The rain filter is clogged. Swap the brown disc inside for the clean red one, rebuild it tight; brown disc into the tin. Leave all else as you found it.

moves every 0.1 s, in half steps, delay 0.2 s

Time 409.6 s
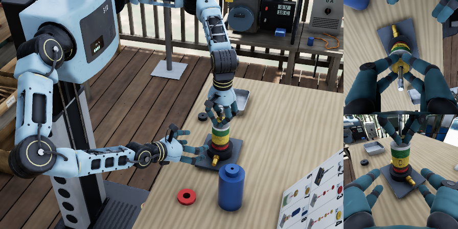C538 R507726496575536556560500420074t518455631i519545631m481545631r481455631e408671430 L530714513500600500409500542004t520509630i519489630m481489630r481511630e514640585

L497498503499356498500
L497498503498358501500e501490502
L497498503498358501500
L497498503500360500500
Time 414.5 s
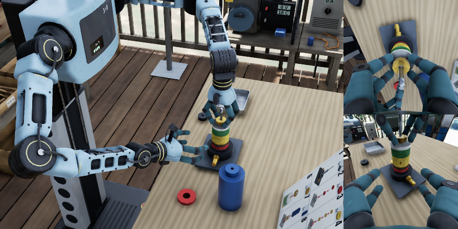C538 R507726496575536556560500420074t518455631i519545631m481545631r481455631e408671430 L530714513500600500586500449027t519521631i519478631m481478631r481521631e514640585

L499500503500488500500t500495500m500504500r500496500
L498500501500488500500t500495500i500505500m500504500r500496500
L498500501500490500500t500495500i500505500m500504500r500496500
L498500501500488500500t500499500m500504500r500496500
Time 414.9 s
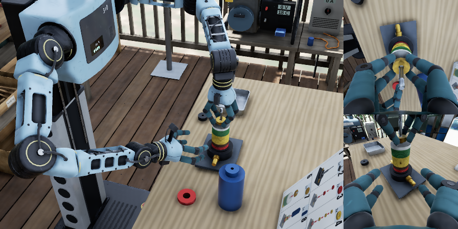C538 R507726496575536556560500420074t518455631i519545631m481545631r481455631e408671430 L530714513500600500589500454016t519515631i519484631m481483631r481517631e514640585

L498500501500474500500t500501500i500505500m500504500r500496500
L496500501500454500500i500499500m500504500r500501500
L498500501500422500500t500494498i500505498m500504498r500495498
L499500503500392500500t500489496i500511495m500510495r500489495e500496500
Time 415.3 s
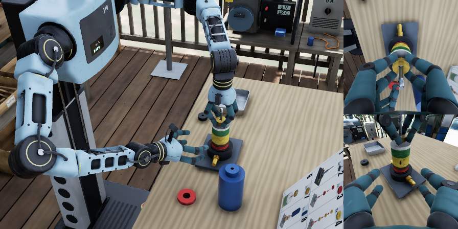C538 R507726496575536556560500420074t518455631i519545631m481545631r481455631e408671430 L530714513500600500595500467013t519516632i519487631m481486631r481515631e514640585

L499500503500370500500t500488496i500513495m500511495r500487495
L499498503500362500500t500490496i500514494m500512495r500487495
L498498501499358498500t499491496i500515493m500514494r500486494e500500500
L499498503499358498500t499491496i500515493r500485494
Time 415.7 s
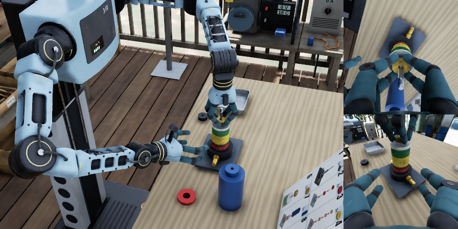C538 R507726496575536556560500420074t518455631i519545631m481545631r481455631e408671430 L530714513500600500593500536006t519511630i519489630m481488630r481512630e514640585

L497498503500358500500e500492500
L499498503498358501500i500515493
L497498503498358501500
L497496503500356500500
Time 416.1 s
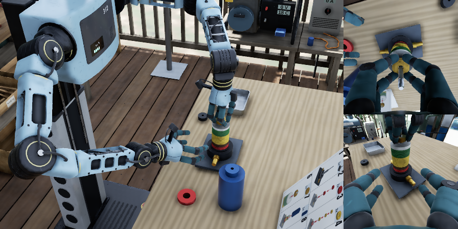C538 R508726496575536556560500420074t518455631i519545631m481545631r481455631e408671430 L530714513500600500535500594005t519510630i519489630m481489630r481511630e514640585

L496496501500356500500e500498500
L496496501500356500500
L496496501499358498500
L496496501497358499500e501494502
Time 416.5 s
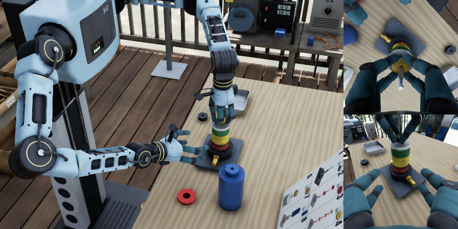C538 R507726496575536556560500420074t518455631i519545631m481545631r481455631e408671430 L530714513500600500452500588005t519510630i519489630m481488630r481511630e514640585

L497496503497358499500
L497496503498358501500
L497496503500358500500e500498500
L498496501500356500500
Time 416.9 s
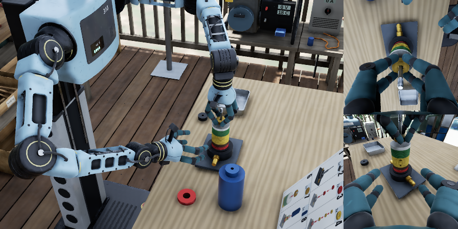C538 R508726496575536556560500420074t518455631i519545631m481545631r481455631e408671430 L530714513500600500402500522005t519510630i519489630m481488630r481511630e514640585

L496496501500356500500e499490498
L496496501500358500500
L497496503500360500500
L497496503499368498500
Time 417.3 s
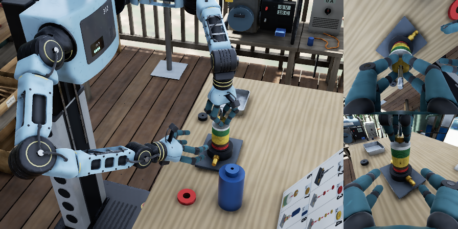C538 R507726496575536556560500420074t518455631i519545631m481545631r481455631e408671430 L530714513500600500414500450005t519510630i519489630m481488630r481511630e514640585

L496496501499392498500e500492500
L496496501499422498500
L498498501500454500500
hold
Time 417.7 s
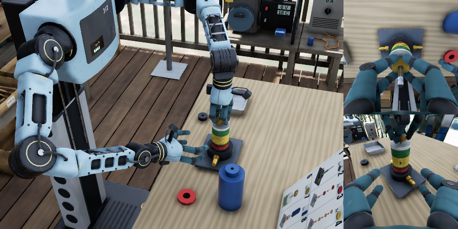C538 R507726496575536556560500420074t518455631i519545631m481545631r481455631e408671430 L530713513500600500474500403005t519510630i519489630m481489630r481511630e514638585

Lt499493497i500513494m500511495r500489494
Lt499495498i500510496m500508497r500491496
hold
R501500502 L499496503
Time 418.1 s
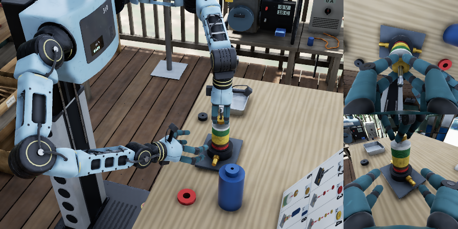C538 R507726496575536556560500420074t518455631i519545631m481545631r481455631e408671430 L530713513500600500483500401005t519510630i519489630m481489630r481512630e514638585

R510504511 L499480503m500509496
R524508521 L499460503
R545512537 L499440503
R559516547 L497428503t499494498i500511495m500510496
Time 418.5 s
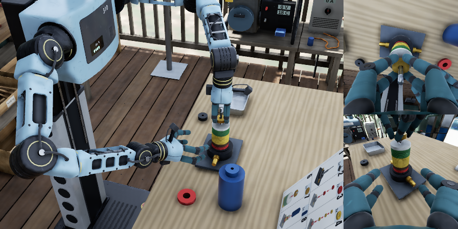C538 R509726497575536556560500420074t518455631i519545631m481545631r481455631e410672431 L530710513500600500483500401005t519510630i519489630m481488630r481512630e514637585

R562516551 L500428513500504500500t499493497i500513494m500511495r500488495
R558512546 L503434528500508500500t499492496i500515493m500513494r500486494
R552504541 L512456566500516500500t499491496m500514494r500485493
R548502541 L521478605501522502500i500515493e505484594
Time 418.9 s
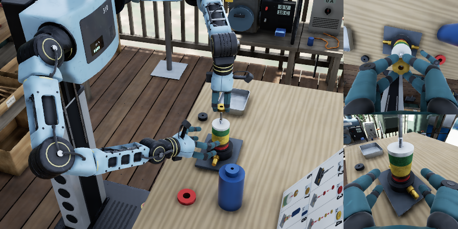C538 R520729505575536556560500420074t518455631i519545631m481545631r481455631e420678436 L530698514501600500481500402005t520510630i519489630m481489630r481512630e515632589

R540500537 L528504630501530502500e499494614
R534500531 L529524634501534502500e492500613
R521500518 L525558614501538502500
L519592591503540501500
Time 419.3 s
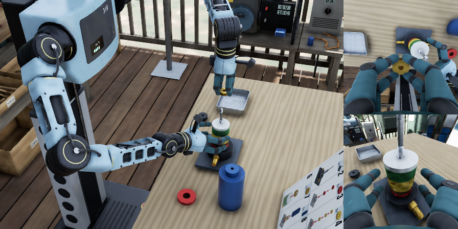C538 R528729511575536556560500420074t518455631i519545631m481545631r481455631e427681441 L535697533500600499466499406005t520510630i519489630m481489630r481511630e515630606

L512620559502540499500
L507636538502538499500
L503642527500536500500
L501640521500534500500e499560484
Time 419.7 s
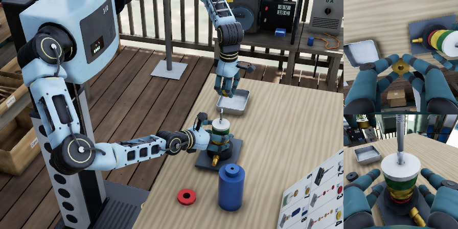C538 R529729512575536556560500420074t518455631i519545631m481545631r481455631e428682442 L539715546500600500445500416005t520510630i519489630m481489630r481511630e514638614

L500628517499528498500e498550482
L500614513499522498500
L498596507
L499580504499506498500
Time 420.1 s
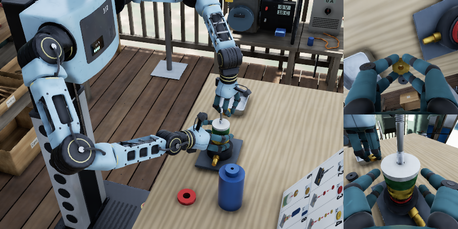C538 R529729512575536556560500420074t518455631i519545631m481545631r481455631e428681442 L539735549499600500432500426005t520510630i519489630m481489630r481511630e514645612

L498558501
L498540501
hold
hold
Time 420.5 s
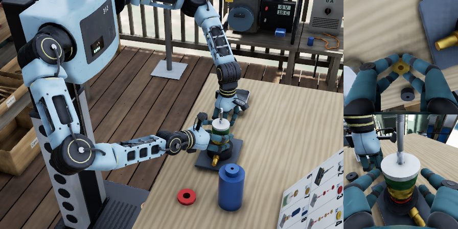C538 R529729512575536556560500420074t518455631i519545631m481545631r481455631e428682442 L539749549500600500429500429005t520510630i519489630m481489630r481511630e513654608

hold
Rt500506500i500494500m500494500r500505500 L500502500t499492497i500514493m500512494r500486494
Rt500512500i500488500m500488500r500511500 Lt499502500i500504498m500502498r500497498
Rt500512500m500488500r500511500 Lt499521502i500482502m500482502r500517502
Rt500501500i500499500m500498500r500501500 Lt499531502i500468501m500468502r500531501
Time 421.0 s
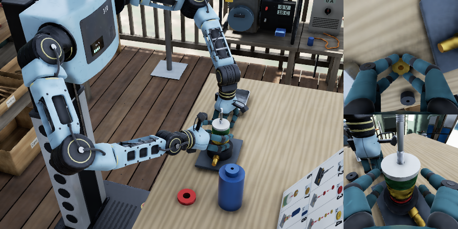C538 R529729512575536556560500420068t518458631i519542631m481542631r481457631e428682442 L539750549500600500429500429005t520510630i519489630m481489630r481512630e513654608

Rt500504499i500493499m500493499r500506499 Lt499532500i500466500m500466501r500533500
Rt500507499i500488498m500489498r500511498 Lt500526498i500470498m500478499r500522499
Rt500510499i500485498m500486498r500515498 L498502501t500517497i500486499m500488499r500513499
Rt500509499r500512498 Lt500502500i500497500r500504500
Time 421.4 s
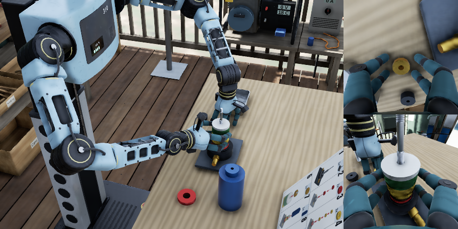C538 R529729512575536556560500420053t518465631i519535631m481534631r481465631e428682442 L539750549500600500429500429066t518542631i519460632m481460632r481540631e513654608

Lt500495501i500503500m500499500r500501500
Lm500501500r500499500
Li500502500
L498500501500504500500t500498500
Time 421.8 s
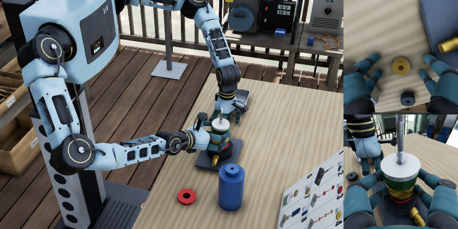C538 R529729512575536556560500420051t518467631i519534631m481532631r481467631e428682442 L539751549500600500429500429078t518548631i519453631m481453631r481546631e513654608

L498500501500508500500m500501500
L498500501500512500500
L498496501500510500500
L498478501
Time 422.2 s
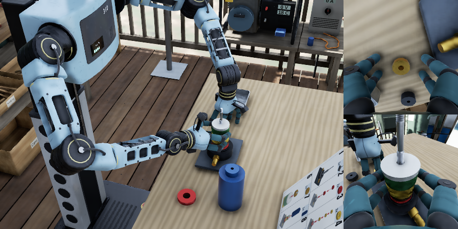C538 R529729512575536556560500420051t518467631i519534631m481532631r481467631e428682442 L539751549500600500427500431075t518545631i519455631m481454631r481546631e513654608

L498454501499504498500
L497424499494504496500e504454535
L499404498488510489500e499444553
L499410496478528484500e491452567
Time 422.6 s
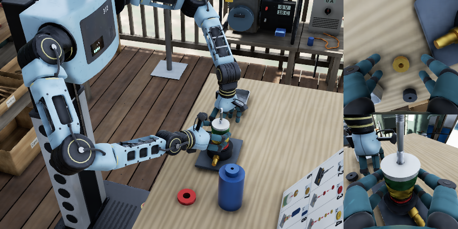C538 R529729512575536556560500420051t518467631i519534631m481532631r481467631e428682442 L539746549501600500425500434074t518545631i519455631m481455631r481546631e513651611

R498498501 L498432494467548478500e481470579
R498488501 L491456486455558473500e472488584
R498474501 L483474476443556471500e464500586
R498448501 L470488462433544472500
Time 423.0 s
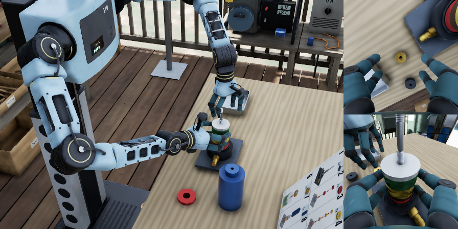C538 R529729512575536556560500420051t518467631i519534631m481532631r481467631e428681442 L539731548509598484414500449074t518545631i519455631m481455631r481546631e511644623

R498428501 L459498449425534473500
R498410501 L449506437419524475500
R497402499 L445510434418516478500
R498396501 L449510444428510482500
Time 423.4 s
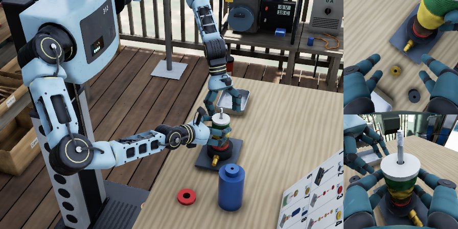C538 R529720512575536555560500420051t518467631i519534631m481532631r481467631e427678438 L535729540516582445404500473074t518545631i519455631m481455631r481546631e505649635

R497396499e507456472 L458508457445508487500
R495398491501500497500e505452471 L473506478466504493500
R491408480501502497500e495450468
R481440452502504499500
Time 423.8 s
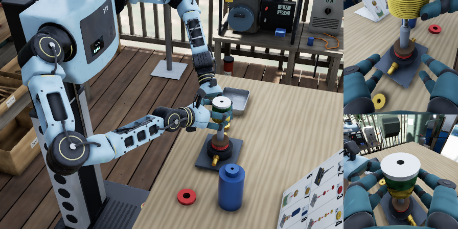C538 R529702512575536555559500420051t518467631i519534631m481532631r481467631e428671433 L527730530517554418402500479074t518545631i519455631m481455631r481546631e498661638

R471474423500508500500
R463502405500510500500
R460520402500512500500
R458538409500512500500
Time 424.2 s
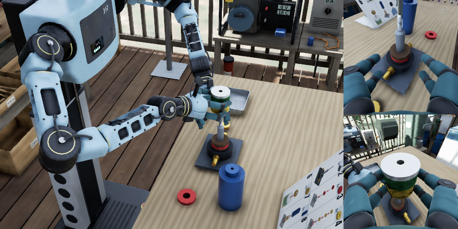C538 R526693502577536553557500418051t518467631i519534631m481532631r481467631e420663427 L526730529518550415402500480074t518545631i519455631m481455631r481546631e497662638

R458554415500512500500
R460570427500512500500
R461580435500514500500
R462590445500514500500
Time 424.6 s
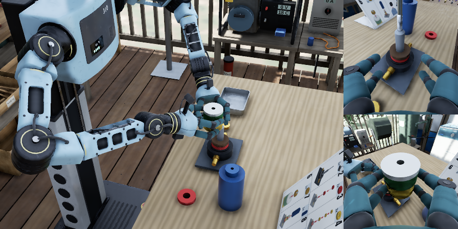C538 R519699487580536547551500414051t518467631i519534631m481532631r481467631e408660424 L526730529518550415402500480074t518545631i519455631m481455631r481546631e497662638

R463594454500514500500
R462596458499514498500
R463598460499514498500
R462598458498514501500
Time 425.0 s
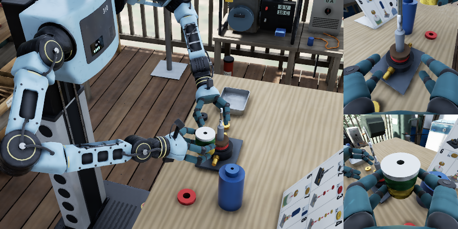C538 R512714477584536541544501410051t518467631i519534631m481532631r481467631e399668428 L526730529518550415402500480074t518545631i519455631m481455631r481546631e497662638

R465594459498514501500
R472580467500512500500
R477562476500510500500
R487536486
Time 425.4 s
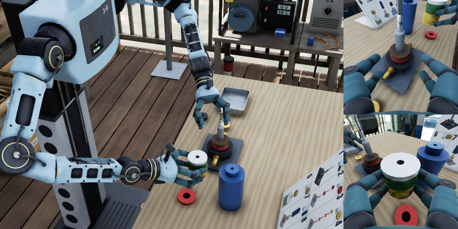C538 R506731470587536534537500407051t518467631i519534631m481532631r481467631e393675434 L526730529518550415402500480074t518545631i519455631m481455631r481546631e497662638

hold
R497504499
hold
hold
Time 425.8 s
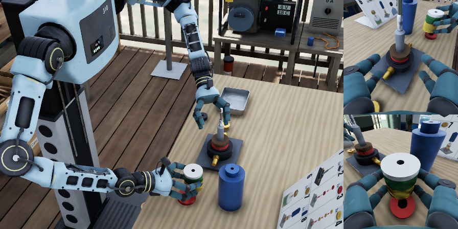C538 R504737467588536532534500406051t518467631i519534631m481532631r481467631e392677436 L526730529518550415402500480074t518545631i519455631m481455631r481546631e497662638

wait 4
R501500502
hold
hold
R498498501
hold
R492504496 L500502494
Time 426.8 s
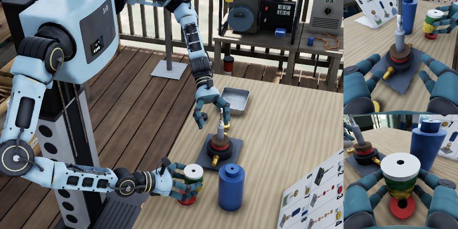C538 R504737468588536531534500406051t518467631i519534631m481532631r481467631e392677436 L526730529518550415402500480074t518545631i519455631m481455631r481546631e497662638

R482514489 L504504480
R472524486 L507508464
R469534485 L510510448
R476534487 L513508440
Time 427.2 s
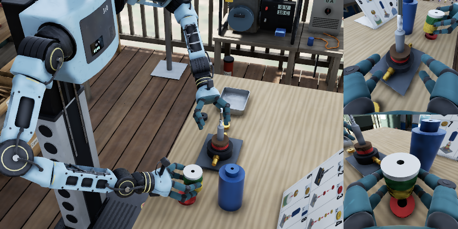C538 R503738467588536531534500406051t518467631i519534631m481532631r481467631e391677436 L527730527517550415402500480074t518545631i519455631m481455631r481546631e498664636

R485530493 L513506439
R493520498 L513504445
L510502454
L506500468
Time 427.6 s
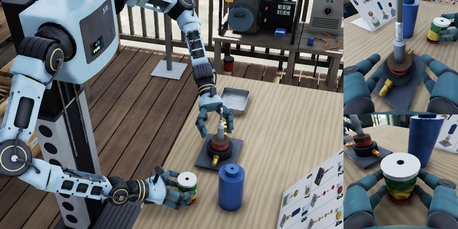C538 R499743465588536531534500406051t518467631i519534631m481532631r481467631e391678436 L529732518517550415402500480074t518545631i519455631m481455631r481546631e500667629

hold
L500500494
hold
hold
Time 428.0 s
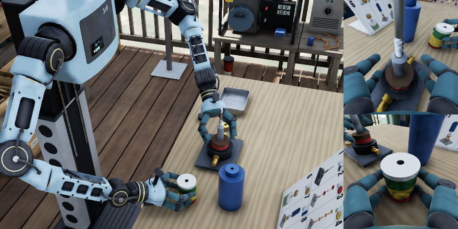C538 R499744465588536531534500406051t518467631i519534631m481532631r481467631e391678437 L530732512517550415402500480074t518545631i519455631m481455631r481546631e502670624

hold
R498502501t500504499i500493499m500495499r500505499 Lt500487500i500513500m500512500r500487500
R498504501t500499500i500501500m500501500r500499500
R498506501t500498500i500502500m500502500r500498500 Lt500488500i500512500m500512500r500488500
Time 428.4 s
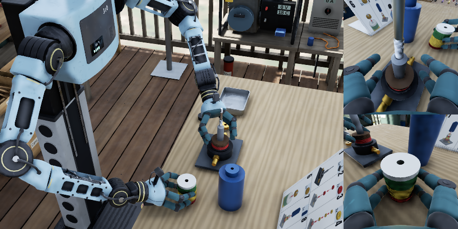C538 R499745465588536531534500406051t518466631i519534631m481532631r481467631e391678437 L530732511518550415402500480069t518542631i519457631m481457631r481543631e502670624

R498506501t500496500i500504500m500504500r500496500 Lt500498500i500504500m500504500r500496500
R500508500t500493500i500507500m500508500r500493500 Lt500497499i500506499m500508499r500494499
R500510500i500506500m500508500r500494500 Lt500495499i500510498m500513498r500488498
R500510500t500497500i500503500m500505500 Lm500514498
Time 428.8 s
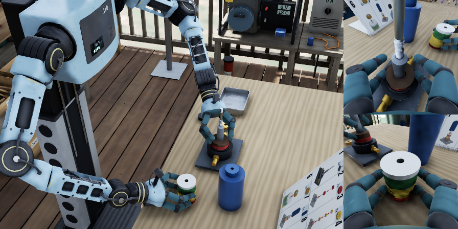C538 R499745465588536531534500406060t518462631i519538631m481536631r481463631e391679437 L530732512518550415402500480048t519532631i519468631m481464631r481535631e502670624

R498510501
Li500503500
Lt500503501i500494502m500507500r500496500
Lm500508500r500495500
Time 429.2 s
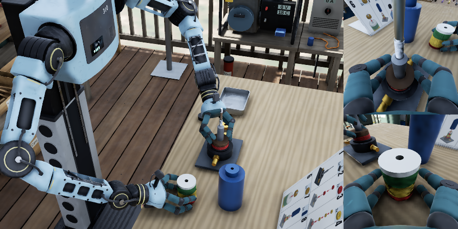C538 R499747465588536531534500406066t518459631i519541631m481541631r481459631e392679437 L530732512518550415402500480035t519527630i519476629m481464631r481534631e502670624

Lm500509500r500494500
Lm500511499r500493500
Rt500506500i500495500m500495500r500506500 L498496501m500512499r500492500
L498480501m500513499r500491500
Rt500505500i500495500m500495500 L498458501m500514499
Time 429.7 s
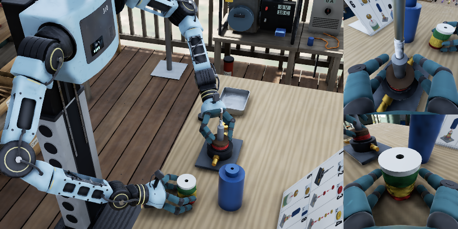C538 R499747465588536531534500406066t518459631i519541631m481541631r481459631e392679437 L530732512518550415402500480044t519530631i519470631m481464632r481534631e502670624

Rt500505500i500495500m500495500r500505500 L498428501m500514498r500490499
Rt500505500i500495500m500495500r500505500 L496408499m500515498r500489499e510458524
Rt500501500i500499500m500499500r500501500 L497394499m500516497r500488498
Rt500503500i500493500m500494500r500506500 L497390499m500517497r500487498
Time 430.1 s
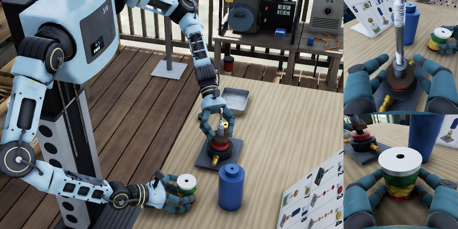C538 R499747465588536531534500406054t518465631i519536631m481535631r481465631e392679437 L530724512518550415402500479044t519530631i519470631m481465632r481534632e502666627

Rt500506499i500488498m500489498r500511498 L497388499m500518497r500487498
Rt500509499i500485498m500486498r500514498 L497390503500500500500r500486497
L505404521502496499500m500519496r500485497
Ri500487498m500488498 L516422545504490501500m500519496r500483497
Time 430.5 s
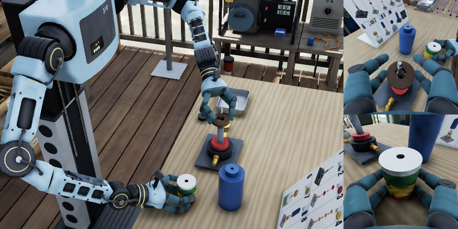C538 R499747464588536531534500406051t518466631i519534631m481534631r481466631e392679438 L530705512518550415402500479044t519530631i519470631m481466632r481535632e504657631

L531454576505484502500m500520496e475456557
L542482602508478504500m500520495r500482496e462460568
L548504619510474503500m500521495r500481496e451466572
R498498501 L548516627510472503500r500480496e445472568
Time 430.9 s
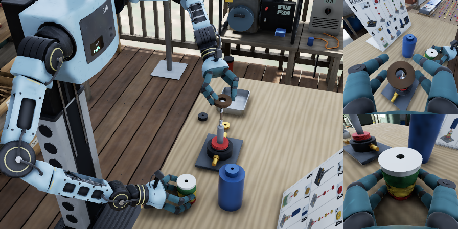C538 R499747464588536531534500406051t518467631i519534631m481533631r481467631e392679437 L534693520523552418404500473044t519530631i519470631m481466632r481535632e501649640

R498482501 L546530626510472505500m500521495r500479495
R501460502 L541542625512472504500m500522494r500478495
R501438504 L536558621513474506500m500523494r500477495
R505424509500498500500 L530570617513474506500r500476495
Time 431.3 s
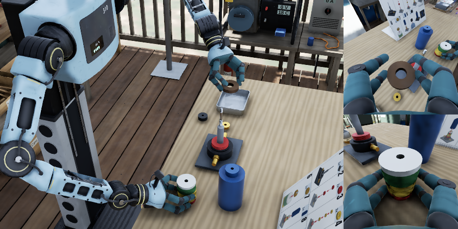C538 R499746464588536531533500406051t518467631i519534631m481534631r481467631e391678437 L542696541534557426409500458044t519530631i519470631m481467631r481535631e492645651

R515414518500494500500 L525582610511476507500m500524494r500476494
R527408529499492498500 L522588607511478507500r500475494
R536406538501490497500 L519592604511478509500m500525493r500474493
R542406543501488497500 L518592602511478509500r500473493
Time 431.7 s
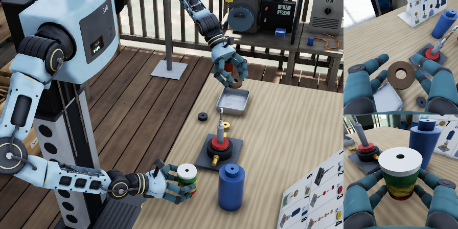C538 R501733466587536533535500406051t518467631i519534631m481534631r481467631e390672433 L548708561543564436417500445044t519530631i519470631m481467631r481535631e485645656

R544406546500486500500 L517588592511480507500m500526493
R544408546500486500500 L514582576508484506500r500472493
R544408548500486500500 L508570548m500527492r500471492
R543410551502486499500 L502558525503494501500m500528492
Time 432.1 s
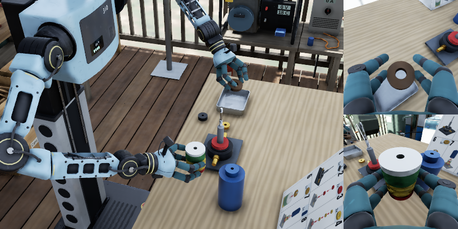C538 R508716474585536538541500409051t518467631i519534631m481534631r481467631e397666428 L552724578547569445424500435044t519530631i519470631m481467631r481534631e483646657

R543414557502486499500e567460481 L499536509r500470492
R544422565500486500500 Lm500529491r500469491
R543432576499486498500
R542444585499486498500 L498500501m500530491r500468491
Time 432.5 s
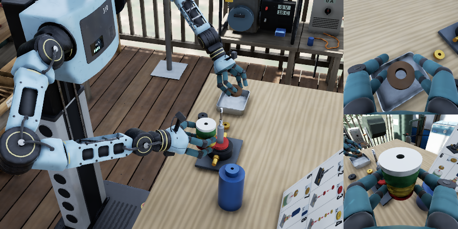C538 R516701483582536545548501412051t518467631i519534631m481534631r481467631e408660424 L553733582548571448426500433044t519530631i519470631m481467631r481534631e484649656

R540460596499486498500 Lm500531490r500467490
R537476601500488500500
R532494599500490500500e572538536 Lm500532490r500466490
R526508588502490499500 Lm500532489r500465489
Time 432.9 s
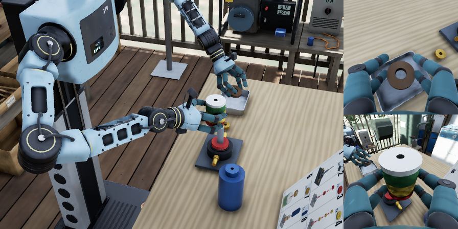C538 R524693498578536552555500417051t518467631i519534631m481534631r481467631e421663427 L553733582548571448426500432044t519530631i519470631m481467631r481534631e484649656

R517532560 L498500501m500533489
R506552530 Lr500464489
R499568509 Lm500534488r500464488
R498572501 Lr500463488
